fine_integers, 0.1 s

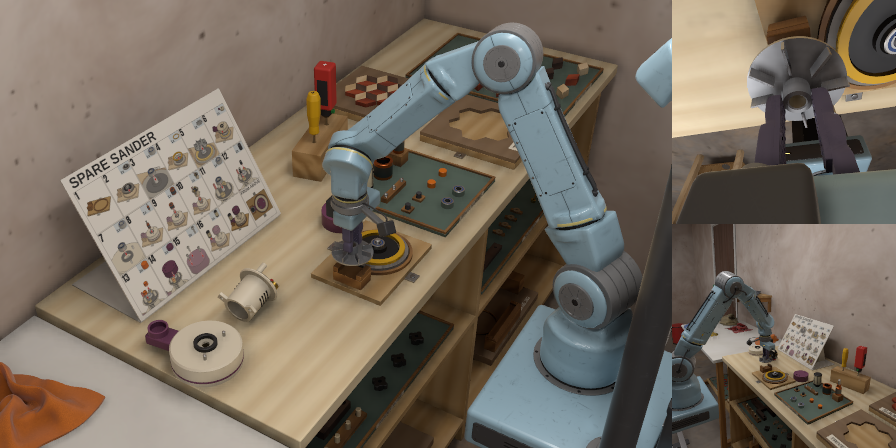R 511 55 927, 0 0 -100, 0 -100 0, 21. Base. Camera -183 1172 1948, 44 -67 -60, -84 -54 -1
51087,5512,92723,-31408,-78,-32,2066,0,0,0

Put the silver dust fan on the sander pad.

51208,-7,92225,-31423,-75,-29,0,-2,-1,0
